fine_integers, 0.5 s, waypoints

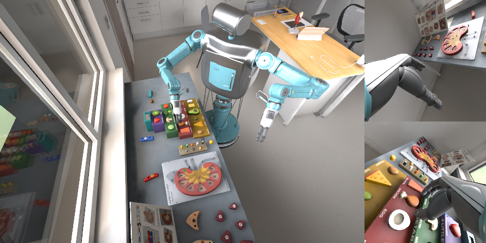R 554 -73 105, 0 0 -100, 76 65 0, 45, tips 15 17 124, 24 76 125, 7 77 125. L 459 406 243, 0 0 -100, -96 -26 0, 96, tips 15 12 123, 21 -106 124, 4 -106 125. Base. Camera 1118 420 1032, -47 -39 -79, -60 80 -4
55408,-7335,10469,13078,28519,-25,4479,1530,1691,12428,2410,7648,12522,676,7692,12546,45872,40623,24304,24943,-19063,69,9600,1522,1197,12310,2117,-10569,12423,409,-10623,12529,0,0,0

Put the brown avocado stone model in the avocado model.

51659,-25445,11128,11893,29030,-105,4457,1526,1652,12429,2406,7659,12519,673,7666,12546,45859,40617,24299,24949,-19062,59,9600,1522,1197,12310,2117,-10569,12423,409,-10623,12529,-5,0,-1
